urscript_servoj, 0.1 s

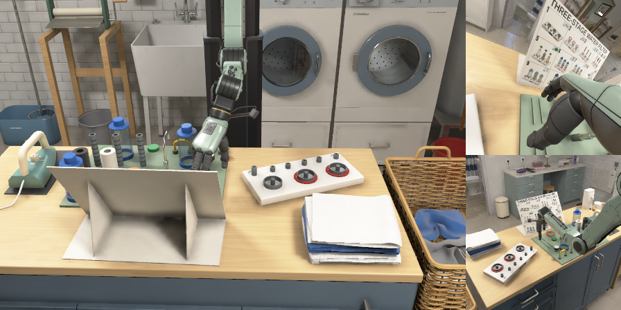R joints 5 21 82 -19 -72 33, 708 -104 946, -1 1 -100, 79 -61 -1, 92, tips 20 1 149, 30 112 150, 8 112 150, -13 48 80. Torso joints 790. Camera 1926 -94 1725, -86 3 -51, 5 100 -2
servoj([0.0912, 0.3678, 1.4260, -0.3352, -1.2554, 0.5795])
rq_move(51)
set_thumb([0.020, 0.001, 0.149])
set_index([0.030, 0.112, 0.150])
set_middle([0.008, 0.112, 0.150])
set_ring([-0.013, 0.048, 0.080])
set_torso([0.790])

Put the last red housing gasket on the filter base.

servoj([0.1549, 0.4199, 1.3212, -0.3962, -1.2335, 0.6901])
set_thumb([0.020, 0.000, 0.149])
